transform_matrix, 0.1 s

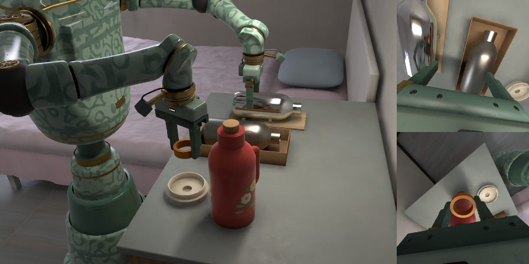R 470 -302 266, 1 1 -100, -92 40 -1, 52. L 535 192 163, 0 0 -100, 0 -100 0, 110. Base. Camera 736 -975 729, -28 81 -51, 95 29 -7
right matrix: -0.398 -0.917 0.013 0.470 -0.917 0.398 0.013 -0.302 -0.017 -0.006 -1.000 0.266; gripper: 0.052
left matrix: 1.000 0.001 0.001 0.535 0.001 -1.000 0.003 0.192 0.001 -0.003 -1.000 0.163; gripper: 0.110
base: 0.000 0.000 0.000

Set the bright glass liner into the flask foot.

right matrix: -0.398 -0.917 0.012 0.470 -0.917 0.398 0.012 -0.303 -0.016 -0.007 -1.000 0.266; gripper: 0.050
left matrix: 1.000 0.002 0.000 0.555 0.002 -1.000 0.005 0.240 0.000 -0.005 -1.000 0.171
